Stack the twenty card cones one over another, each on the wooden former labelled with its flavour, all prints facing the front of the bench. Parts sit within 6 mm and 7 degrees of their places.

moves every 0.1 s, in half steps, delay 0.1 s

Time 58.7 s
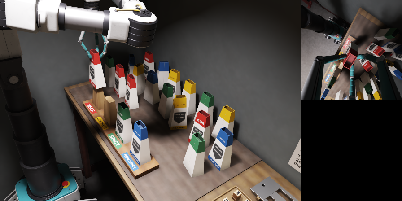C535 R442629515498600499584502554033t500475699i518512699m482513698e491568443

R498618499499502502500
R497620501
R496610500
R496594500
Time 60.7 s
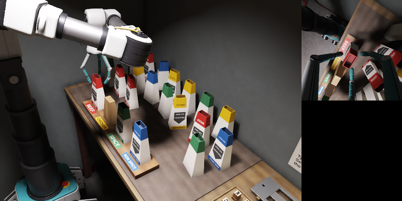C535 R442659515498600499585503553066t500460700i534520699m466520699e488583439

R497416501
R498404503
R506420517
R518446536
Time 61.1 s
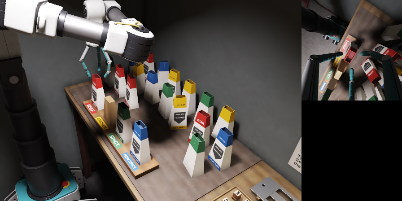C535 R443648515498600499585503553069t500459699i535521699m465521699e489578440

R535472566499504497500
R550488588499506497500
R558504602501508498500
R560520606502510497500
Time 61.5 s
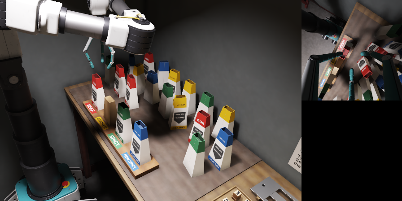C535 R447642523498600499586502552069t500459699i535521699m465521699e490575446

R561536604502510497500
R560546602502510497500
R556552597502508497500
R551552586502508497500
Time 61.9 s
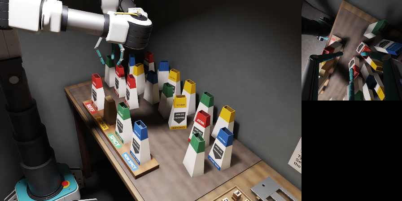C535 R457646539499600499588502547069t500459699i535521699m465521699e487575457

R540544569
R528534550
R515520530
hold
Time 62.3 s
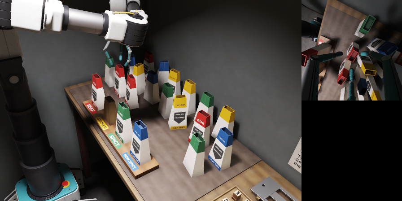C535 R464653550499600499590501544069t500459699i535521699m465521699e484578465

hold
hold
hold
R497526501t500505500i495497500m505497500
R497552501503502499500t500511500i491494500m510494500
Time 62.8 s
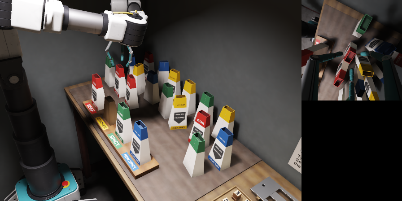C535 R466655553500600500590500544069t500459699i535521699m465521699e483578466

R497560501t500512500i490494500m510494500
R497548501t500512500i490494500m510494500
R497530501t500502499i497498499m503498499
R497514501t500505499i492496498m508496498
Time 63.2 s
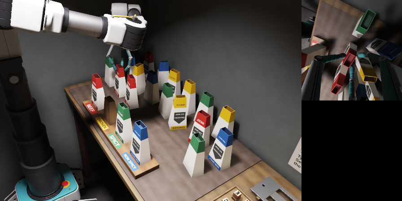C535 R466663553500600501590500543044t500472699i525514699m475514699e482582466

Rt500500501i497498500m503498500
Rt500503500i497498500m503498500
Rt500505499i496497499m504497499
R496494500
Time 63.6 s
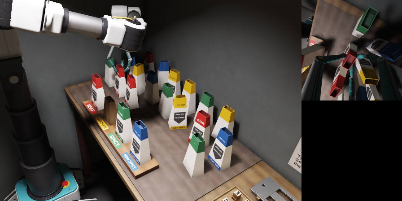C535 R466665553500600501590499543037t500474700i520512699m480512699e482583466

R494470494t500507499i494496499m505496499
R490440489i495496499m505496499
R482404475500498500500
R473378463
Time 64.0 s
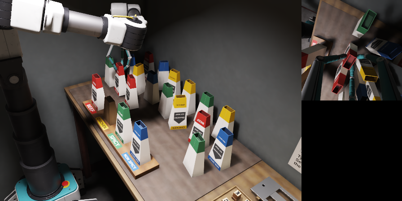C535 R465660552500600501590499543033t500475700i518512699m482512699e483581465

R469364451497494501500
R465358446497494501500
R462360442497492501500
R461360441497492501500
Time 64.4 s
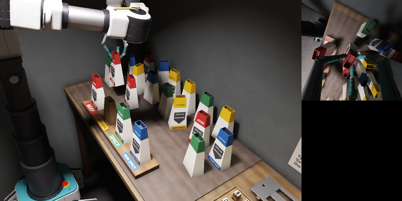C535 R461640545500600501589500546033t500475700i518512699m482512699e487572461

R459360440497492501500
R459362440499492502500e517418468
R456366434499492502500e516412461
R451380426499492502500
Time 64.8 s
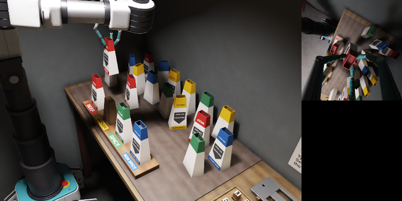C535 R456621537500600500587500549033t500475700i518512699m482512699e490562456

R443430412497492501500
R438484405497492501500
R444522415e510484441
R456534434
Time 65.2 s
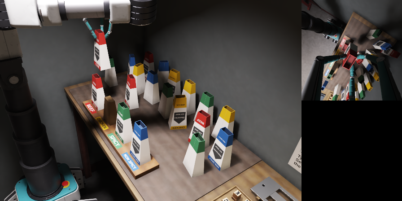C535 R447608522500600500585500553033t500475700i518512699m482512699e492553449

R471524459
R482514480
hold
hold
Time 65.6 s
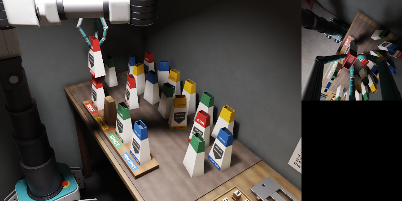C535 R443612515499600500584500554033t500475700i518512699m482512699e493551444

hold
hold
R495526501
R493558503
R493596503
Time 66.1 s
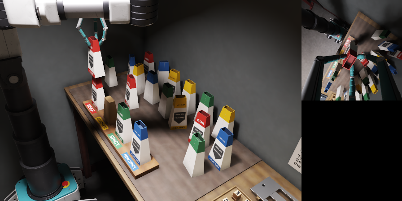C535 R442612515499600500584501554033t500475700i518512699m482512699e493552444

R495622501501500498500
R495638501
R496642500
R496630500
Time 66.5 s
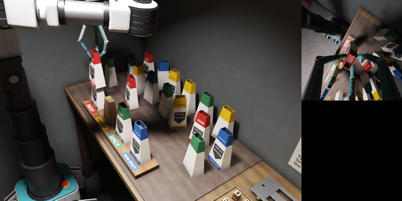C535 R442630515499600500584501554033t500475700i518512699m482512699e492561443

R497610501
R497580501
R497554501
R496530500
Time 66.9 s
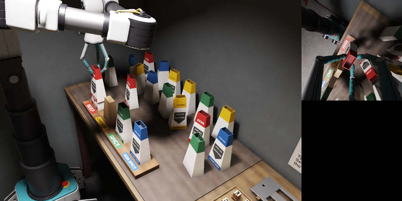C535 R442648515500600500584500554033t500475700i518512699m482512699e491571442

hold
hold
R497500501
hold
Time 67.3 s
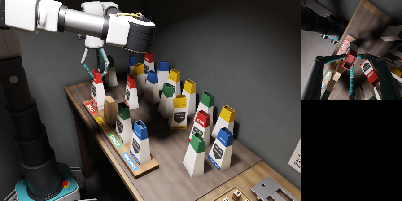C535 R442652515500600500584500554033t500475700i518512699m482512699e490573442

hold
R497500501t500504498i498497499m501497499
Rt500496499i506501500m494501500
Rt500488500i514506501m486506501
Rt500485501i517508501m483508501
R497496501
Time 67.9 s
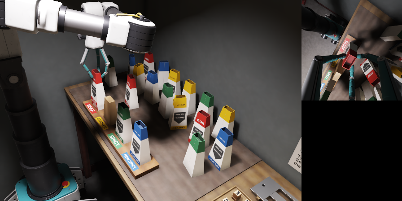C535 R442652515500600500584500554043t500470699i523514699m477514699e490573442

R497490501t500495500
R497468501
R497444501
R497418501
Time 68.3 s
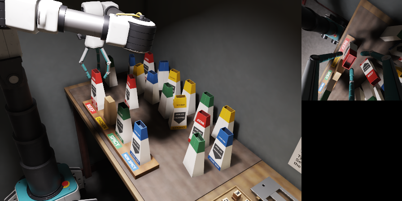C535 R442651515500600500584500554069t500459700i535520699m465520699e491572442

R501406503
R521424508500502500500
R552454515500506500500
R586494524500512500500
